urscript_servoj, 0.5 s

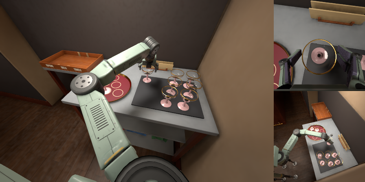R joints -60 99 80 89 103 78 -46, 878 166 112, 50 13 -86, 25 -97 0, 102. Torso joints 575. Camera 234 27 508, 68 24 -69, 33 -94 0
servoj([-1.0404, 1.7279, 1.3977, 1.5595, 1.7989, 1.3637, -0.8033])
rq_move(39)
set_torso([0.575])

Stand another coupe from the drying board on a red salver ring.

servoj([-1.0420, 1.7198, 1.4055, 1.5646, 1.8067, 1.3562, -0.8076])
rq_move(73)
